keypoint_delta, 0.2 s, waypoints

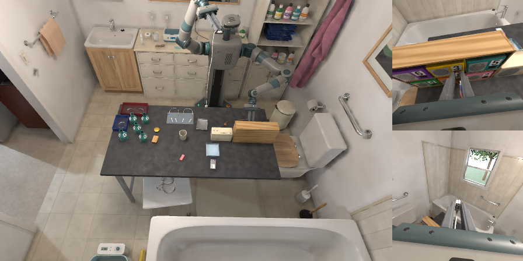R 163 686 1271, 47 34 -81, -86 0 -50, 17. L 534 1449 1151, 0 71 -70, -100 0 1, 17. Base. Camera 1592, 3 81 59, 100 -4 0

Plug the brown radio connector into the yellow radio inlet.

R500501496485501492515501509 L500502491517496496483497496 B500500500
